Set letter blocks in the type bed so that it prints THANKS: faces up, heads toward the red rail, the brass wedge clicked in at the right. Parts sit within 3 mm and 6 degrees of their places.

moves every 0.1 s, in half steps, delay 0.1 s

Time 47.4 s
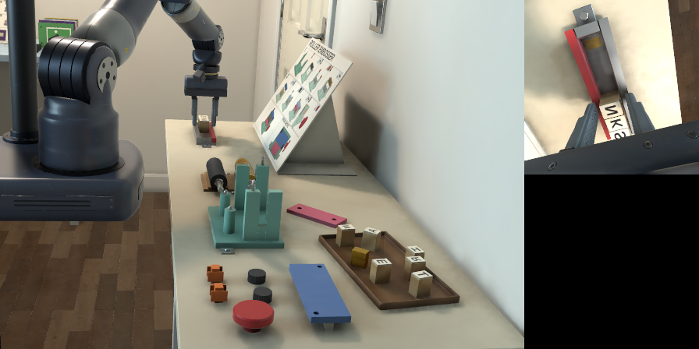C519 R472618692500600500401500486040e449514625

R517442464
R534450432500504500500
R545464410500508500500
R549478401500510500500
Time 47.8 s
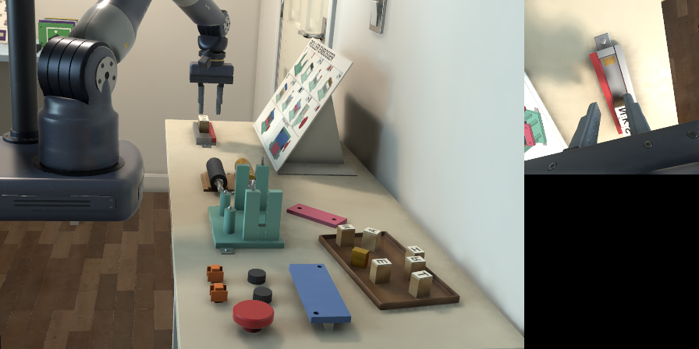C519 R477607683500600500401500487034e449505618

R550490397500512500500
R550496399500512500500
R552496398498512499500
R551496400498512499500
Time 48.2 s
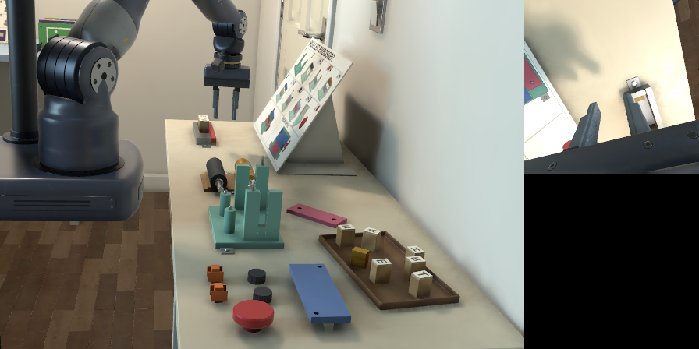C519 R488605660500600501400500496034e454494605

R550498399500512500500
R550500397500512500500
R550500397498514499500
R549498401498514499500
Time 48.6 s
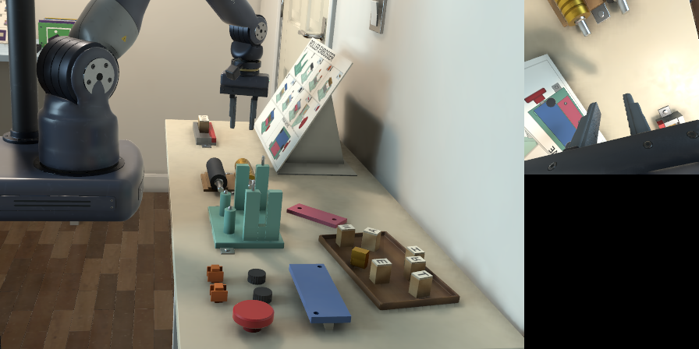C519 R499605638500600501400500506034e459488593

R550498399500512500500
R550498397500512500500
R552498398498512499500
R551498396498512499500
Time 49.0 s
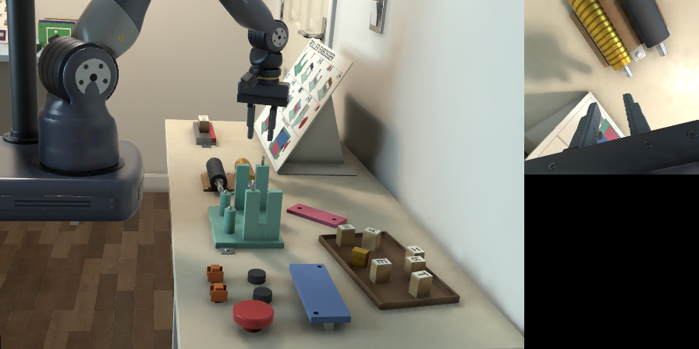C519 R510605616500600501401500515034e464485583

R550500399498512499500
R550500399498514499500
R552498398500514500500
R553498396500512500500
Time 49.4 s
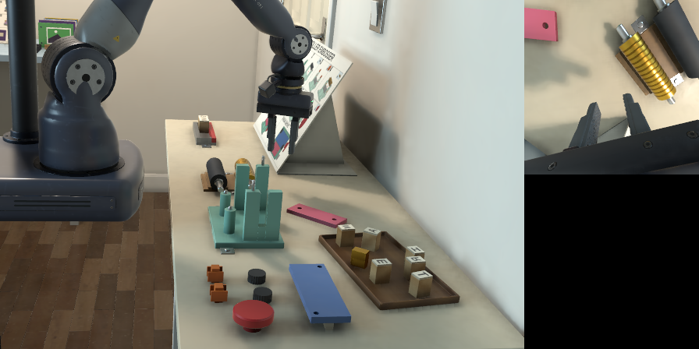C519 R521605594500600500403500525034e469484572

R551498396499512497500
R550500399498512499500
R550500399498512499500
R550500399498514499500
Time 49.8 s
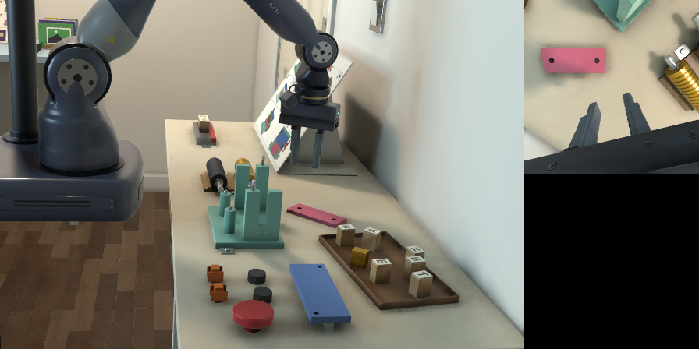C519 R532605572500600500406499534034e474485562

R550498397500514500500
R550500399500512500500
R551500400499512497500
R550502399498512499500
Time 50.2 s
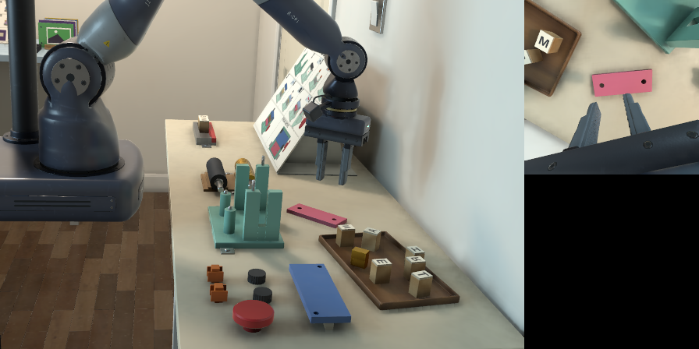C519 R543605550500600501410499543034e481489551

R548506403498512499500
R547510405498512499500
R539514419500508500500
R531520435500504500500
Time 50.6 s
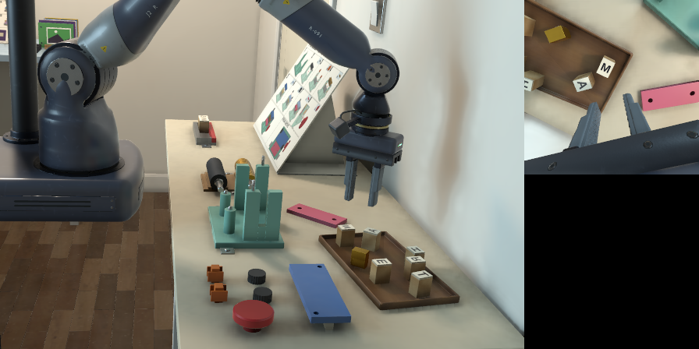C519 R554607529500600500414500551034e488496541

R520524456
R511524479
R504514491
hold
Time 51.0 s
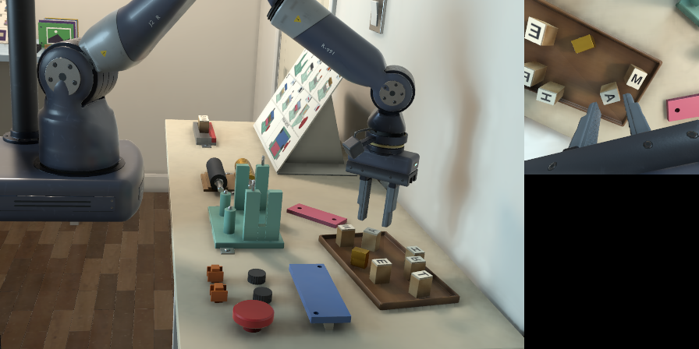C519 R558612521499600500415499552034e493502535

hold
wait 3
R497500501
R497500503
hold
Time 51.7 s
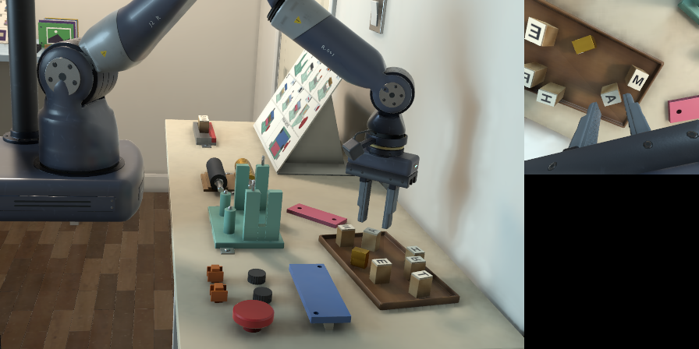C519 R558613521500600500415500552034e493503535

hold
hold
R500514500
R500530500
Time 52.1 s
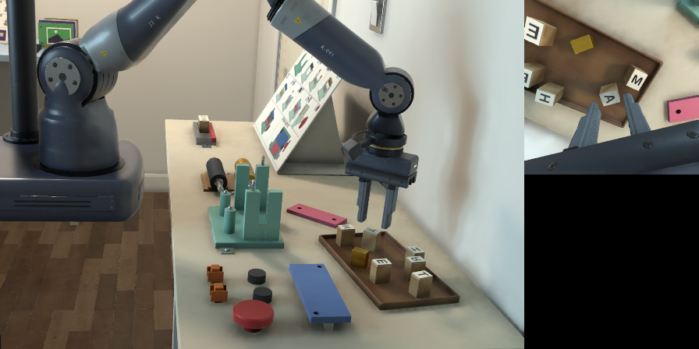C519 R558613521500600500415500552034e493503535

R497532501
R497526501
hold
R500502500
